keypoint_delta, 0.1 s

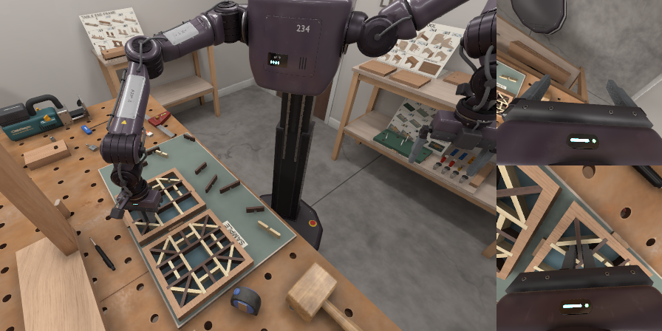R -324 664 472, -1 100 -1, -99 -1 12, 12. L 442 412 441, 0 100 0, 92 0 -38, 110. Base. Camera 702, -1 68 73, 100 2 0

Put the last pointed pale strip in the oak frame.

R499496501511500498491499500 L500500500500499501500500501 B500500500
